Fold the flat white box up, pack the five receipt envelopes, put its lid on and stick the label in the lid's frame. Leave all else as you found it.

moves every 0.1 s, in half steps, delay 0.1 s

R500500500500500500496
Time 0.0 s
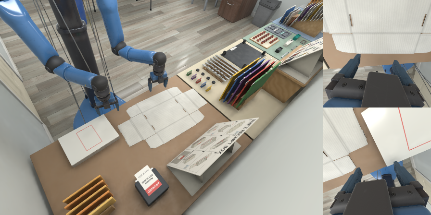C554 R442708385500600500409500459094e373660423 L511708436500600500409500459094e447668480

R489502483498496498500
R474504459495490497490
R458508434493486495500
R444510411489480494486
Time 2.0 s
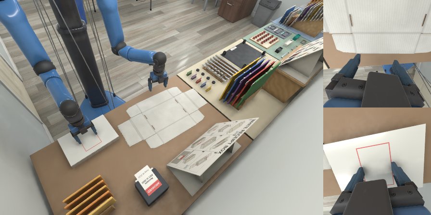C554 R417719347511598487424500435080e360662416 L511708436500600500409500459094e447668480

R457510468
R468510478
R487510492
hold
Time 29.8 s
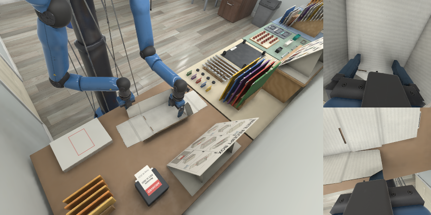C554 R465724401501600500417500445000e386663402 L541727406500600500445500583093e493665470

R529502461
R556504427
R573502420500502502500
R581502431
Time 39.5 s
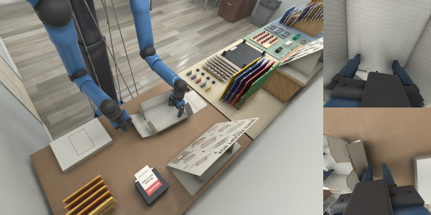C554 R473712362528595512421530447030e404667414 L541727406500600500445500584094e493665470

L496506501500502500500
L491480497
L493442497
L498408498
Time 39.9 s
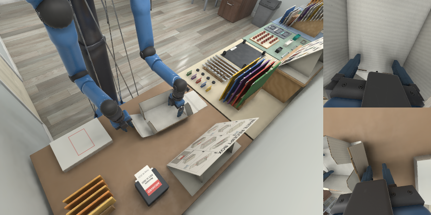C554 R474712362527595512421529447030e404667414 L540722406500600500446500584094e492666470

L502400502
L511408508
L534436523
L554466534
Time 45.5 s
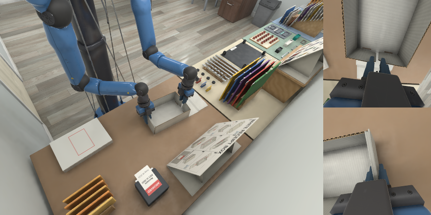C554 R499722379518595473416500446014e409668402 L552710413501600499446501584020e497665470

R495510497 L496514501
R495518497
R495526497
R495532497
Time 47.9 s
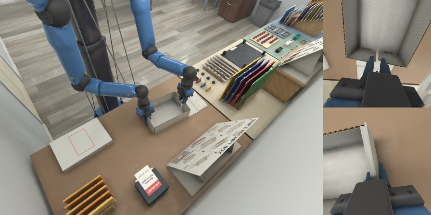C554 R498726379516596477416501446014e411668402 L551710413501600499446502584021e497665470

hold
hold
hold
R502500500500500500500
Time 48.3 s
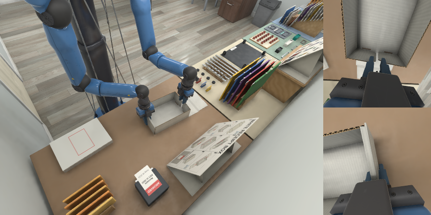C554 R499725379515596478416501446014e411668402 L551710413501600500446501584021e497665470

hold
hold
hold
hold
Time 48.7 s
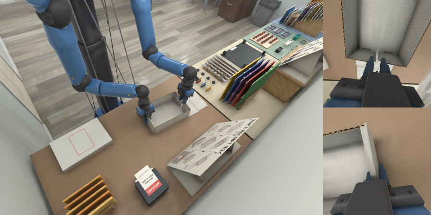C554 R499725379515596478416500446013e411668402 L551710413501600500446501584021e497665470

R504502499500500500510
R502502500500500500503
hold
hold
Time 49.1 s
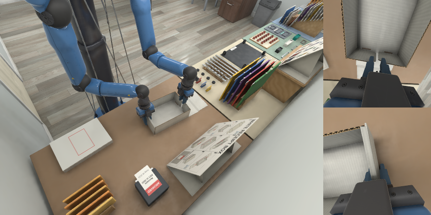C554 R499725379515596478416500446023e411668402 L551710413501600500446501584021e497665470

hold
R502504498
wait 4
R499524494489500496495
R497540490483500492500
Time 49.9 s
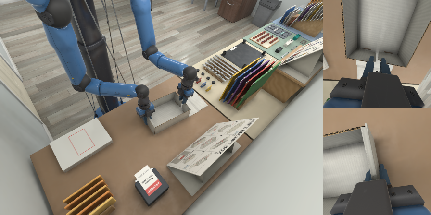C554 R499725379516596477416501446017e410668402 L551710413501600499446501584021e496665470

R493544493487500496500
R489546496
R491550495
R491558493
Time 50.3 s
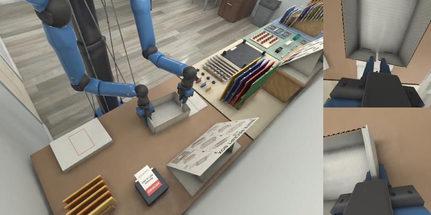C554 R499725378518595474416501446015e410668402 L551710413501600499446501584021e497664470

R491562493
R504502497500500500500 L506504497500500502500
hold
L504504497
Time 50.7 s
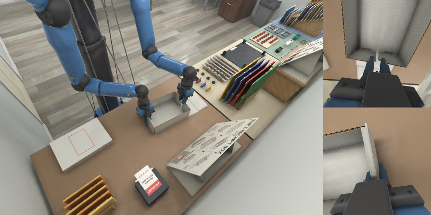C554 R499725379515596477416501446014e411669402 L552710413501600499446502584021e497665470

hold
hold
R500506498495500497496
R500508498 L502500502502498500516
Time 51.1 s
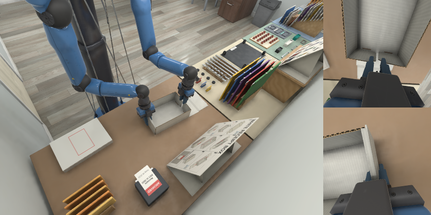C554 R500725378517596476416501446014e411668402 L552710413501600499446501584022e497665470

R500514498 L512478510502494500500
R500518498 L527462518502484502504
R500520498 L545476528500460502500
L556500534500440500482
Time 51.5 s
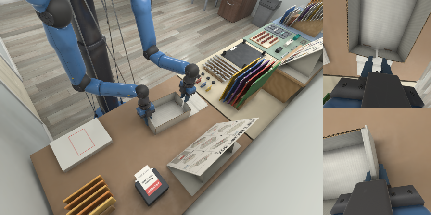C554 R500725378517595475416501446014e411668402 L556704416501600500438500578038e500664469

L560510538500432500500
L562512537500430500475
L562514537500428500500
L562518537500428500495
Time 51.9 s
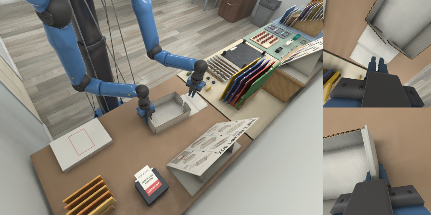C554 R500725378517595475416501446014e411668402 L569706424500600500407501537005e506662470

L560530538502430500500
L560542538502430498500
L560556536501430496500
L558564534501432494500
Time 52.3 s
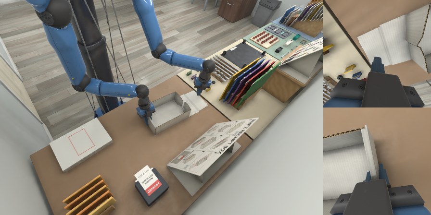C554 R500725378517595475416501446014e411668402 L581714433501600500401501483000e512660471

L547560529501442496500
L536546523501456496500
L520524511500476498500
L508508501500492498500
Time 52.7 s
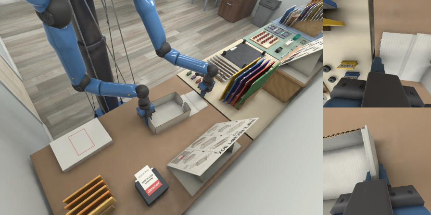C554 R500725378517595475416501446014e411668402 L590725439503600502416504446000e517658471

L502502498
hold
R500518498496500499510
R499512496493500497503
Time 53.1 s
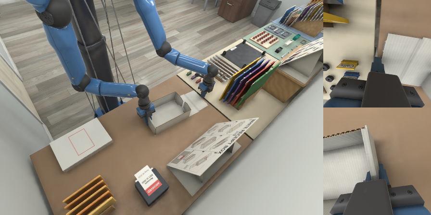C554 R500725378517595475416501446014e411668402 L591725439504600502417504445000e517658471

R499506494489498496506
R501500492483498496500
R501500490479500497503
R501500492480500499500
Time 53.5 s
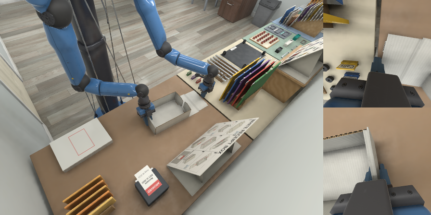C554 R500724377519593469417498445022e410668402 L591725439504600502416504445000e517658471

R499500492478500501503
R501500492478500501500
R501500492480500501500
R501500492480500503500
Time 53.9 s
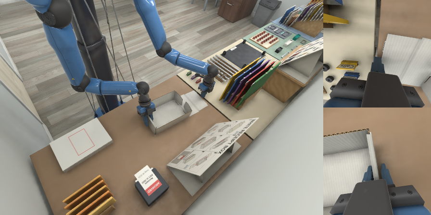C554 R501722375518588457417490445026e410668401 L591725439504600502416504445000e517658471

R501502494482500503500
R499504496
hold
hold
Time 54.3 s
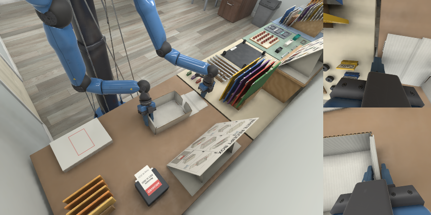C554 R501721375518585451418485445026e411668401 L591725439504600502416504445000e517658471

R497506496494502503496
R495506497493502505500
hold
hold
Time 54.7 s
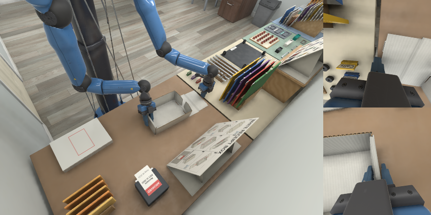C554 R501721375516585449418483446023e412668401 L591725439504600502416504445000e517658471

hold
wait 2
R495508497496502503500
hold
R495510497494500503500
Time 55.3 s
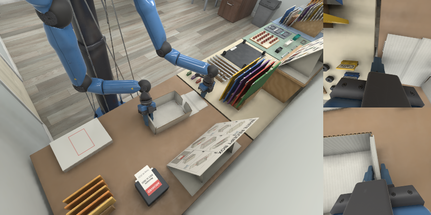C554 R501721375515584449418482446023e412668401 L591725439504600502416504445000e517658471

R495514497496500503500
R495522497
R495528495
R495534495
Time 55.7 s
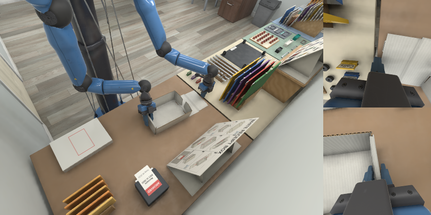C554 R501722375515585449418482446023e413668401 L591725439504600502416504445000e517658471

R495536493
R495536493
hold
hold
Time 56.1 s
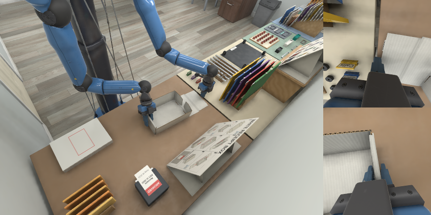C554 R501723375514586450418482446023e413668401 L590725439504600502416504445000e517658471

hold
hold
hold
hold
